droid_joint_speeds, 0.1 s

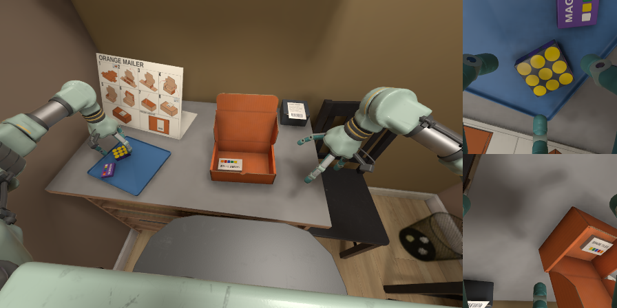R joints 64 55 -62 112 120 -105 -6, 458 -235 139, 3 28 -96, -3 96 28, 142, tips 0 -82 147, 71 41 147, -71 41 146. L joints 66 57 -70 64 110 -101 -12, 531 506 55, 0 -1 -100, -66 75 0, 92, tips 0 54 146, 47 -27 146, -47 -26 146. Torso joints 406. Base. Head 5 52. Camera 101 7 613, 61 5 -79, 9 -100 0

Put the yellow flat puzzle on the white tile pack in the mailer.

[0.00, 0.00, 0.00, 0.00, 0.00, 0.00, 0.00, 0.00, 0.000, 0.000, 0.000, 0.000, 0.000, 0.000, 0.000, 0.000, 0.000, -0.13, -0.07, 0.02, -0.11, -0.11, 0.17, -0.13, 0.35, 0.000, 0.000, 0.000, 0.000, 0.000, 0.000, 0.000, 0.000, 0.000, 0.000, 0.000, 0.000, 0.00, 0.00, 0.00]
